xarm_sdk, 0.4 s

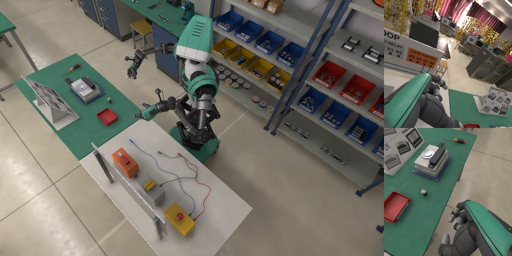R 462 -236 225, 15 55 -82, 48 -77 -42, 15, tips 17 26 106, 17 68 108, 7 43 74, -10 40 66, -21 39 59. L 469 295 463, 55 -69 -47, -75 -66 9, 54, tips 15 3 125, 15 -89 124, 6 -43 75, -10 -40 66, -21 -39 60. Base. Camera 467 1247 1566, -20 -55 -81, -96 28 5
right.set_servo_cartesian([462.3, -235.7, 224.9, -152.7, -22.3, 21.2])
right.set_gripper_position(129)
right.move_thumb(17.3, 26.0, 106.3)
right.move_index(17.2, 68.0, 107.5)
right.move_middle(6.6, 43.1, 74.3)
right.move_ring(-9.8, 40.1, 66.0)
right.move_little(-21.5, 38.9, 59.4)
left.set_servo_cartesian([469.0, 294.5, 462.6, 169.7, -61.4, -39.6])
left.set_gripper_position(476)
left.move_thumb(15.3, 2.7, 125.1)
left.move_index(15.3, -88.8, 123.8)
left.move_middle(6.0, -43.2, 74.6)
left.move_ring(-9.9, -40.4, 65.9)
left.move_little(-21.4, -38.7, 59.7)
base.move(0.0, 0.0, 0.0)

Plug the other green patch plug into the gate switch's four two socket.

right.set_servo_cartesian([462.0, -235.5, 225.1, -152.7, -22.3, 21.2])
right.set_gripper_position(131)
right.move_thumb(17.2, 26.0, 106.3)
right.move_index(17.5, 68.7, 107.8)
right.move_middle(6.6, 43.1, 74.5)
right.move_ring(-9.9, 40.0, 66.0)
right.move_little(-21.3, 39.0, 59.5)
left.set_servo_cartesian([441.1, 309.2, 362.4, 173.3, -46.3, -41.1])
left.set_gripper_position(273)
left.move_thumb(15.4, -15.0, 107.2)
left.move_index(16.5, -72.4, 107.8)
left.move_middle(6.0, -43.6, 75.3)
left.move_ring(-10.0, -40.5, 65.9)
left.move_little(-20.8, -38.7, 59.8)
base.move(0.0, 0.1, 0.0)
